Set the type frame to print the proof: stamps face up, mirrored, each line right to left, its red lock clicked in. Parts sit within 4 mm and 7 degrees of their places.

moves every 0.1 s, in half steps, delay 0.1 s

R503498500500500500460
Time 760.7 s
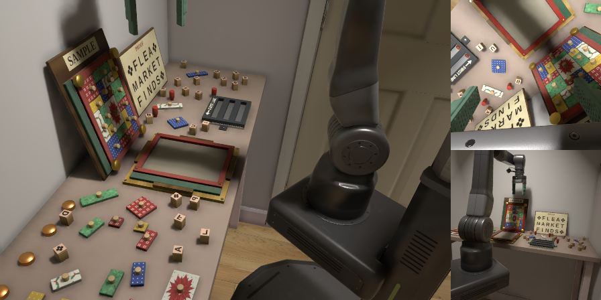C536 R470567446500600500426500433110e557502416

R505502506500500500460
R512510516500502500460
R521522536500504500500
R535534559500508500460
R545544576500510500460
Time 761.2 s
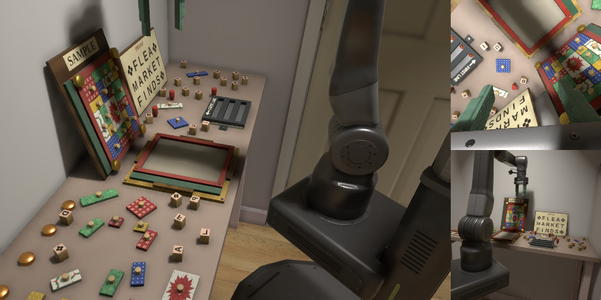C536 R473570452500600500425500434068e558502416

R549552585500510500469
R550554587500510500500
R551556589500512500500
R551554589503512500500
R551554589503512500500
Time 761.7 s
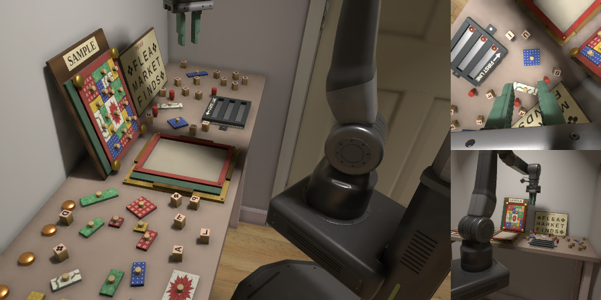C536 R486585475500600499418500442027e558502422

R550554587502510499500
R551554589500510500500
R550554590500510500500
R551554589502512499500
R550554587502512499500
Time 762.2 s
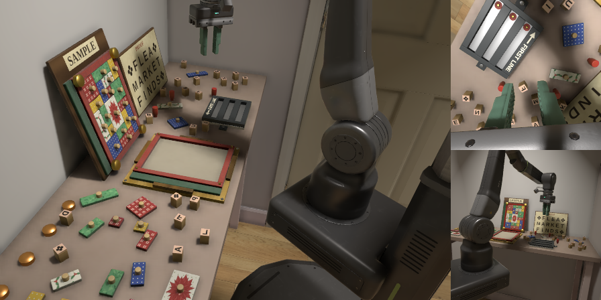C536 R499600499500600499413500451027e554505433

R550554587503512500500
R550554587503510500500
R550554587500510500500
R549556588500512500500
R549558585502512499500
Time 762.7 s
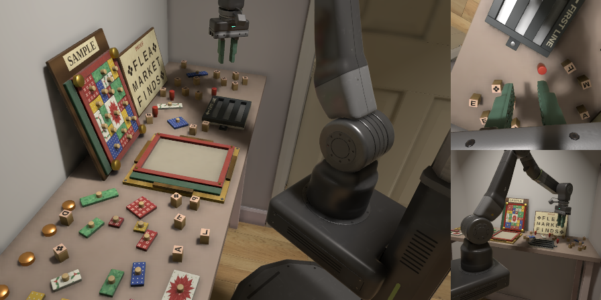C536 R512615523500600499408500460027e550511449

R544562574502510499500
R537566562503508500500
R523558542
R511542519500502500500
R505522504
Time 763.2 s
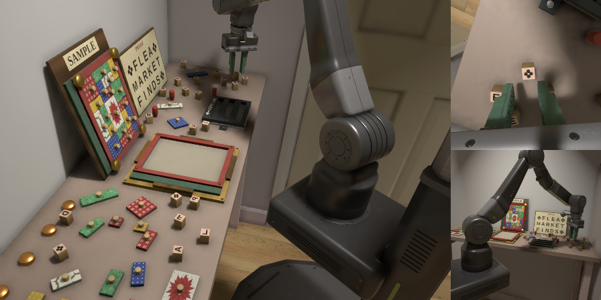C536 R521631540500600500406500467027e547521467

R502508499
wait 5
R500498497
hold
R500498497
hold
hold
R503506493
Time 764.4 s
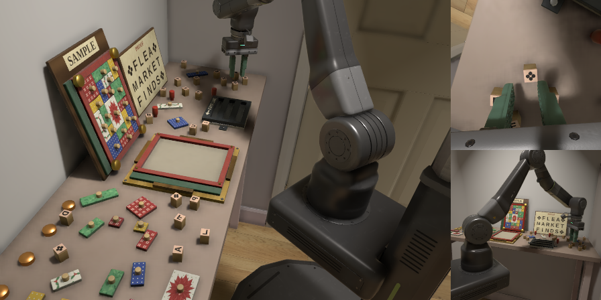C536 R521633540500600499406500467027e547522468

R505514489
R505520489
R503522493
R501520494
R500514497502502499473
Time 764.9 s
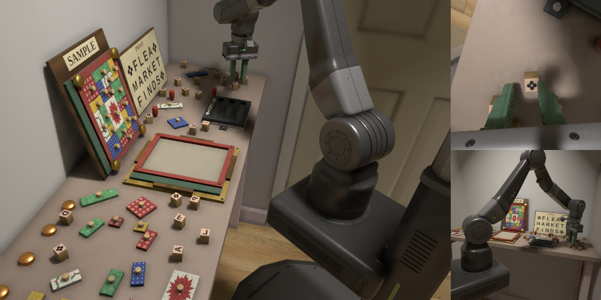C536 R522637539500600499406500467027e546523469

hold
R500506500500500500500
hold
hold
hold
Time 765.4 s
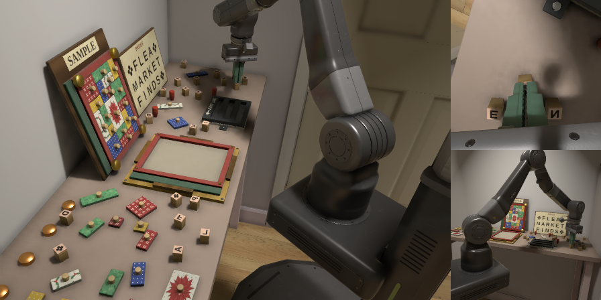C536 R522638539500600500405500468000e546523470

R502504499
R502494499
R502476496
R497446490500504500500
R491424477500512500500
R481430452500524500500
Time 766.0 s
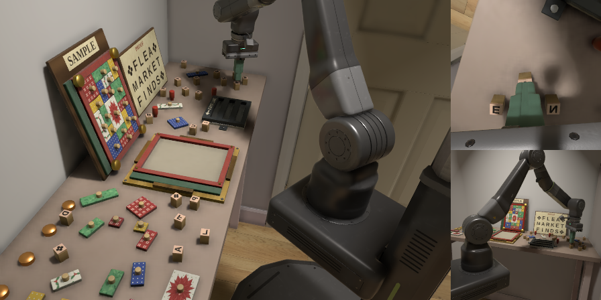C536 R522633538500600500405500469000e547521467

R471450429500536500500
R465474414500542500500
R463494411500544500500
R464514415500542500500
R469526426500538500500
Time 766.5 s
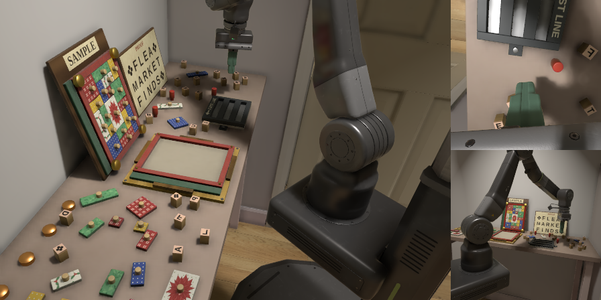C536 R514622520500600500400500500000e549512451

R482530451498526501500
R492528476498512501500
R497518492
R499504498
hold
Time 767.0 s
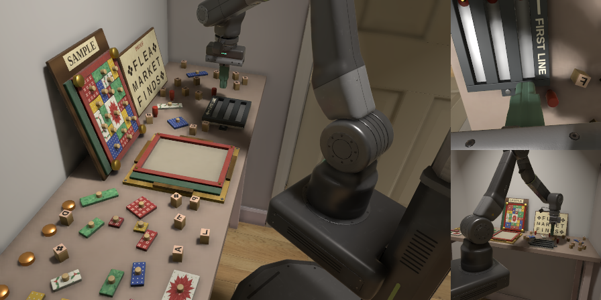C536 R509629509500600500402500520000e546512448

hold
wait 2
R502486499500500500527
R504474505500496500500
R517476534501480502500
R533490567500462500500
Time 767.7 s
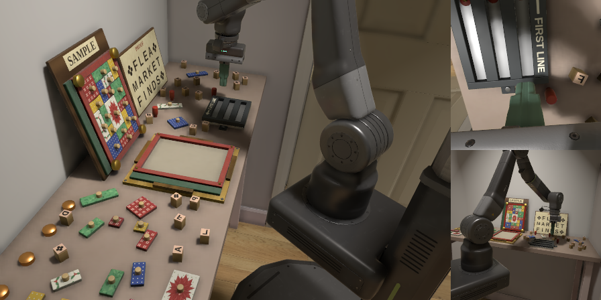C536 R510627509500600500402500519000e547511447

R544500592500450500500
R546506598500444500500
R543520590502448499500
R535536573502458499500
R522538544503474500500
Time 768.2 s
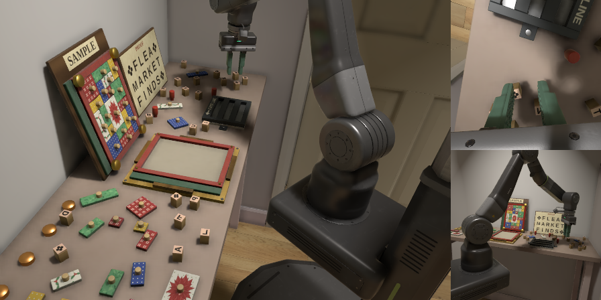C536 R520627532500600499403500476027e548517461

R510532517
R503516500500498500500
hold
hold
R499508498
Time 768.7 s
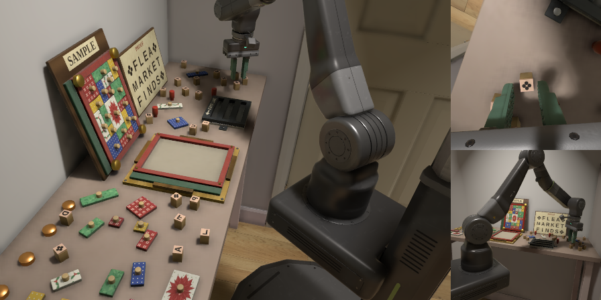C536 R522634538500600499407500465027e547521467

R499518498
R499524498
R499524498
R500520500
R502514499500500500473
